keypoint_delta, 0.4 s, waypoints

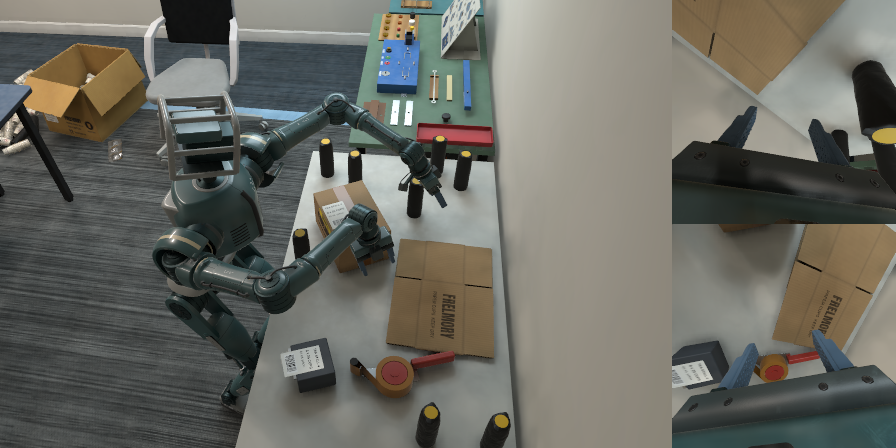R 74 1239 983, 21 98 3, 91 -20 35, 76. L 292 1302 1313, 46 88 -7, -29 22 93, 73. Base. Camera 1496, -3 73 68, 100 4 0

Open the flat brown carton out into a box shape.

R535526446547500573537474432 L512545499427521452523500552 B500500500
